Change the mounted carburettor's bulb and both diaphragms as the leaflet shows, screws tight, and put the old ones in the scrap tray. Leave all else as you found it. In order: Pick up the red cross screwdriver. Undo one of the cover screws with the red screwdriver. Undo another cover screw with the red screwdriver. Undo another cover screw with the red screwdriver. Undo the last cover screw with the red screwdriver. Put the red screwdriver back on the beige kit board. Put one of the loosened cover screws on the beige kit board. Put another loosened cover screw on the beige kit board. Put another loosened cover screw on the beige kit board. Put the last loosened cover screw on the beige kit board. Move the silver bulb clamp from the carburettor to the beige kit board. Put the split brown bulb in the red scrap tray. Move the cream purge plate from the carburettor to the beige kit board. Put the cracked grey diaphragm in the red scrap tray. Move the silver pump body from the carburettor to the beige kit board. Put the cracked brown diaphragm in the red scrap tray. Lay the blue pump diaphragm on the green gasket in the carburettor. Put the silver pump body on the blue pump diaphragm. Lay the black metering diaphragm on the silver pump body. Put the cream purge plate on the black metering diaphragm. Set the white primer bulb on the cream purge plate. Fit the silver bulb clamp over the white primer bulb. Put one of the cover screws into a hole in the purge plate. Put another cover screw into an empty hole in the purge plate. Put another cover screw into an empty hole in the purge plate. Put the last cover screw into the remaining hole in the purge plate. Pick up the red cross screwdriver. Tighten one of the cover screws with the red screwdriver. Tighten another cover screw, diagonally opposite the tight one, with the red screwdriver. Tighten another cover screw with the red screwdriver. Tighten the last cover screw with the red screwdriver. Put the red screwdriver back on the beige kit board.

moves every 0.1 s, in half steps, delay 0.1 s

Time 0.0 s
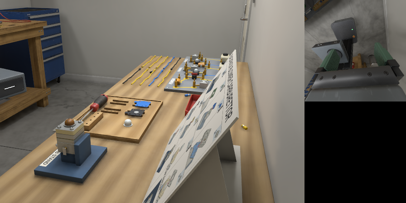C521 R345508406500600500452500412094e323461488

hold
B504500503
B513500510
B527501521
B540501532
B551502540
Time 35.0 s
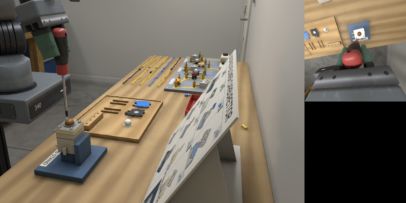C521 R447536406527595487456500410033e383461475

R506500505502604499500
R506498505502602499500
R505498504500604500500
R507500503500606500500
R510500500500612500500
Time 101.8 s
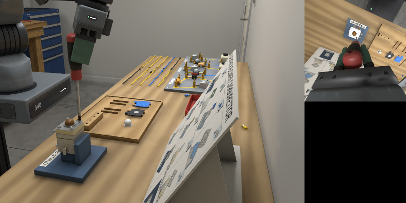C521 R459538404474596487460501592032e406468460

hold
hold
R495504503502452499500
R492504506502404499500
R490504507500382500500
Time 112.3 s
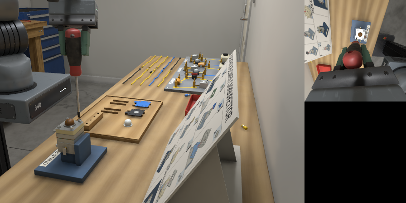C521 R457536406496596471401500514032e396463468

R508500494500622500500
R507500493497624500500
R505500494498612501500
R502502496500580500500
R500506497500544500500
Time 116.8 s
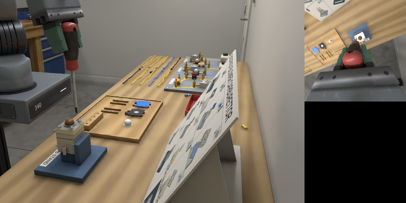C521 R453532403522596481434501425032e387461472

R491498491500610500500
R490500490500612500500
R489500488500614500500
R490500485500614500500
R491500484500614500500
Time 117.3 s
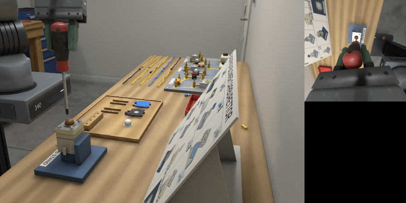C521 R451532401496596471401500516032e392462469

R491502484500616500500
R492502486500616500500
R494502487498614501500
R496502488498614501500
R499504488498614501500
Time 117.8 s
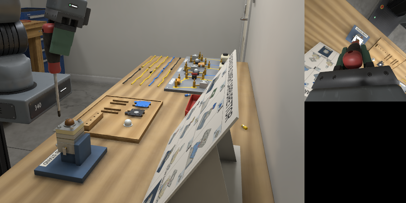C521 R449532397473596489464500593032e402467459

R500506490499612498500
R498512494499596498500
R497518495500572500500
R499516498500542500500
hold
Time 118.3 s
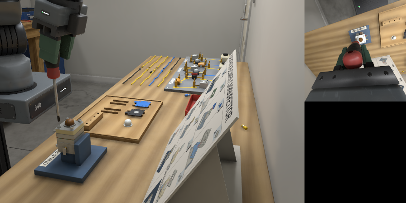C521 R449536395473596511537500593032e406472451

hold
R500500500
hold
hold
R500504500501500502500
R500508500
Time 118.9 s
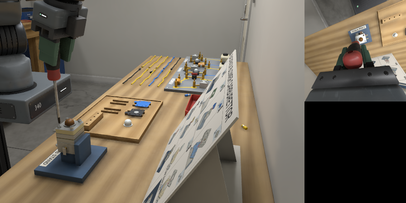C521 R449536395473596511538500592032e406472451

R500512500
R500514500500498500500
R501510502500480500500
R502504503500460500500
R501504504500448500500
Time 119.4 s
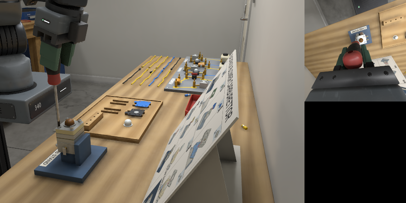C521 R449538395471595507525500597032e406472451

R501504504500450500500
R501504502502466499500
R500504500
hold
hold
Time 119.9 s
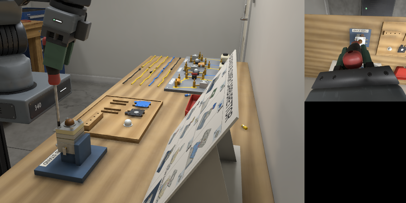C521 R449538396470596500502500600032e406470454

R499504506500452500500
R498504511500404500500
R495504513500384500500
R494504509503384500500
R492504506504382502500
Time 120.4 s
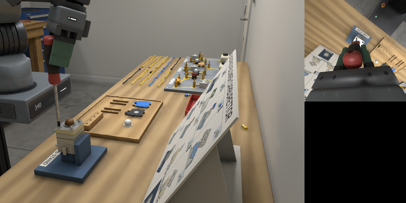C521 R448538398479595478433502575032e399465462

R491504504504380502500
R488504501504382502500
R490504500504384502500
R490504497502390503500
R490504497501396504500
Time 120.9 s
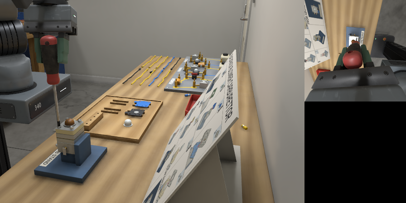C521 R446538398509595471402502478032e388462471

R491504494501398504500
R493504493500398503500
R494504492500398503500
R498504490500396503500
R499504488500394503500
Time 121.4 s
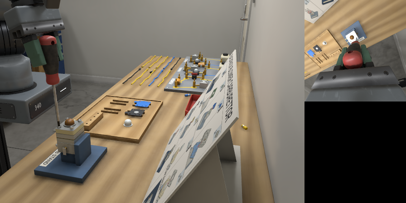C521 R445538396529595489460502409032e387462468

R500504490497388502500
R502504489498382501500
R505504489497382500500
R508504490497384500500
R510504493497382500500
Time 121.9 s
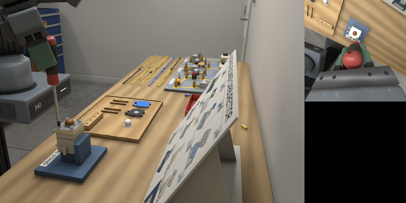C521 R445538394523595519558502419032e393466455

R511504495499380498500
R510504498498380497500
R510504500499382496500
R508504501500384497500
R507500503502396499500
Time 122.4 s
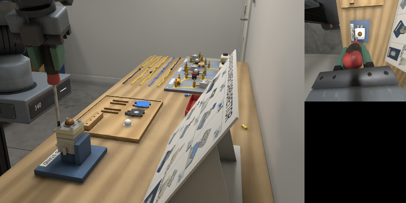C521 R447538394495596529599501513032e402472447

R502492503502440499500
R498484501502494499500
R494484499502556499500
R493494497500600500500
R491498501500618500500
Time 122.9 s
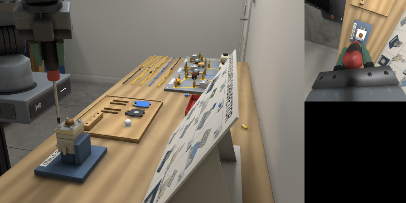C521 R447536394499595530600500502032e401471447

R491498504500620500500
R493498505498622501500
R493500505500622503500
R495500506500622500500
R496498508500620500500
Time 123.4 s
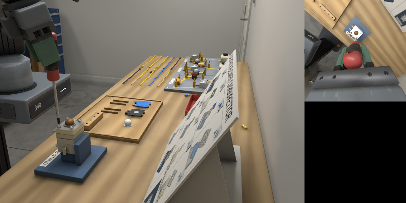C521 R445536395526595514547500412032e391465458

R499498508500622500500
R501500509501618502500
R503500508500614500500
R503498508500608500500
R505498507500606500500
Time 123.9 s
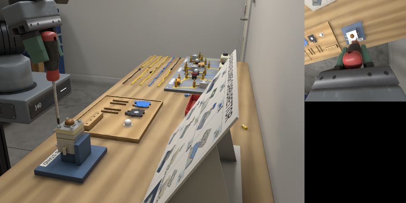C521 R445536397525595484447500415032e386461470

R506500505500604500500
R508500504500604500500
R507500503500604500500
R506500501500608500500
R507500500500614500500
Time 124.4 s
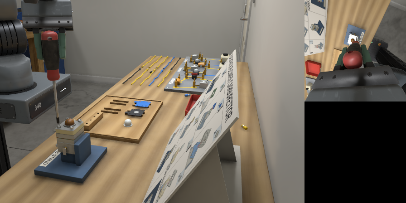C521 R447536398502596471400500493032e389462470

R509498499499620498500
R509500496499624498500
R508502494499622498500
R505500494500622500500
R503500493500610500500
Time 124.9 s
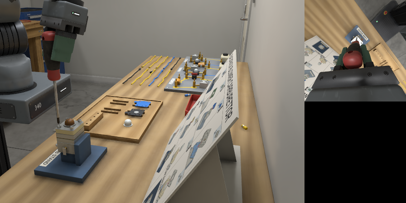C521 R449536397475596485449500586032e401466460

R501504494500578500500
R500506497498544501500
R500510500
R500514503500494500500
R500510503500466500500
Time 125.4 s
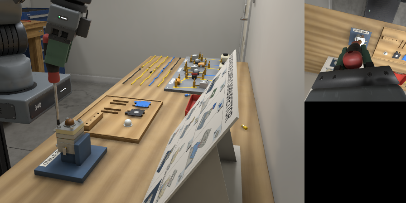C521 R449538396471595494483501598032e404469456

R500504503500452500500
R498504501502466499500
hold
hold
hold
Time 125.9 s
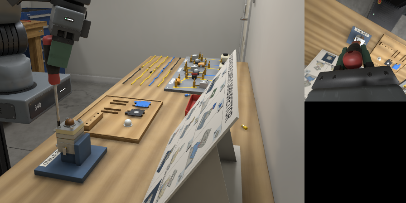C521 R449538397473596488461501592032e403468458

R497504507500452500500
R494504509500404500500
R490504510500382500500
R491504504503382500500
R491504501504382502500
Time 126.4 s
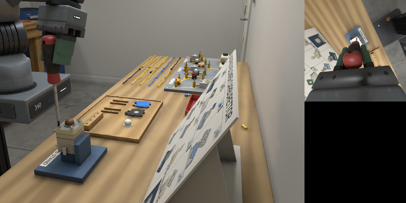C521 R447538398490595472408502540032e394463467

R490504500502382503500
R490504500502388503500
R490504497502396503500
R494504495501400504500
R493504493500400503500
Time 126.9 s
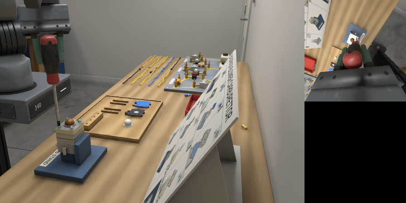C521 R446538398518595476417502445032e386461471

R494504492500402503500
R496504491500396503500
R498504490500392503500
R499504488498388501500
R502504489498386501500
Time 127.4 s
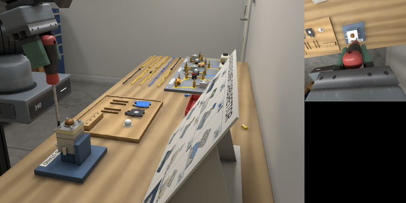C521 R445538396530595501497502400032e389463464

R505504489498384501500
R508504490497382500500
R510504493497382500500
R511504495498382497500
R510504498499380498500
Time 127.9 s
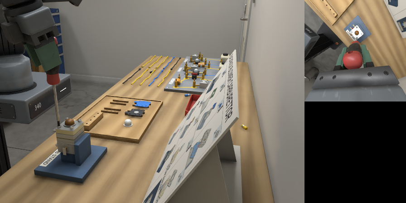C521 R446538394514595526586502449032e397469450

R512504499499382498500
R508504501500382497500
R505500504500392497500
R502492503500436497500
R500484503502488499500
